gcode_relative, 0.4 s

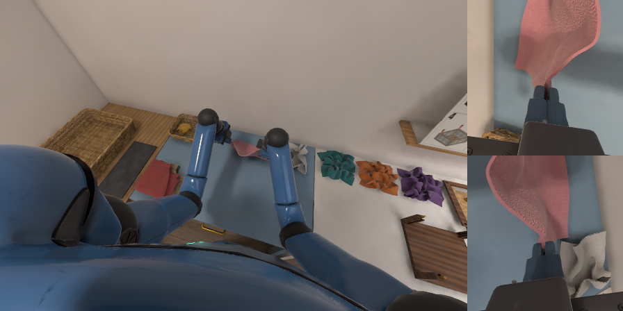R 578 6 962, 39 14 -91, 92 -9 38, 3. L 597 186 962, 35 -21 -91, -92 11 -38, 5. Base. Camera 99 19 1610, 54 15 -83, 27 -96 0

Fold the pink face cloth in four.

T1 G91 G1 X-19.0 Y7.7 Z48.3 A-0.7 B-6.5 C3.1 S0.0
T2 G91 G1 X-27.6 Y18.4 Z49.4 A-0.6 B-6.8 C3.2 S6.5
